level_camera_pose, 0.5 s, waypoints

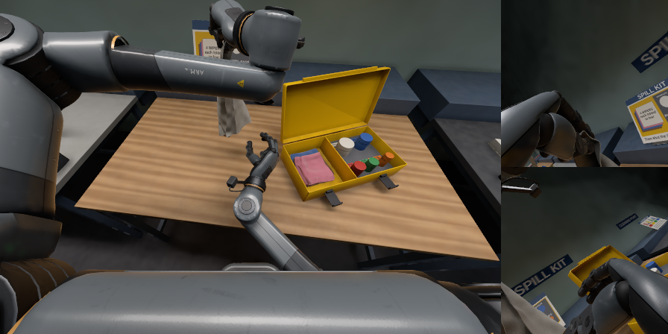R 21 399 380, -31 6 95, 90 -31 31, 31, tips 17 23 124, 26 71 125, 6 71 125, -13 40 67. L -65 169 502, -39 72 58, 40 70 -60, 0, tips 16 -38 125, 24 -51 125, 6 -51 126, -14 -43 56. Base. Head 0 55. Camera 656, 0 82 57, 100 0 0
R505600345469506595590469531031t500500500i500500500m500500500r500500500 L484542376461572558540570440000t500500500i500500500m500500500r500500500 B500500500 E500500

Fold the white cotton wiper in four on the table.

R504600344475505597592469526031t500500499m500499499 L486543376455572552547569445000t503477492i499511496m500511494r500501501
